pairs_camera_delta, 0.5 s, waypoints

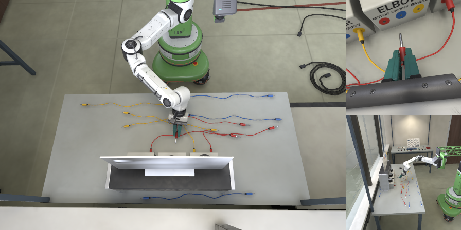R 21 96 1154, -7 84 54, -99 -14 9, 12. Base. Camera 1181, -4 -39 -92

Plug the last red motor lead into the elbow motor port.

position x=+20 y=+48 z=+5 rotation rx=-0.2 ry=-3.0 rz=-8.2 grip=-12 | base forward=+0 left=+0 turn_left=+0.0
